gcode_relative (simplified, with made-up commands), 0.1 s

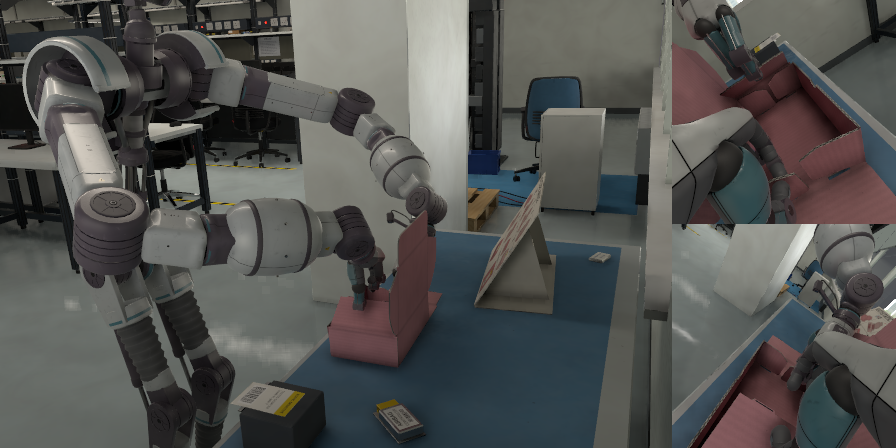R 619 -6 120, 0 12 -99, -5 99 12, 31, tips 24 23 134, 25 93 136, 8 55 93. L 652 159 42, 0 0 -100, -6 100 0, 0, tips 24 -46 132, 28 -65 134, 9 -56 79. Base. Camera 1150 -1190 714, -43 85 -30, 90 44 -6

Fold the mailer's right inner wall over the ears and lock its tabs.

T1 G91 G1 X0.0 Y0.0 Z0.0 A0.0 B0.0 C0.0 S30.3
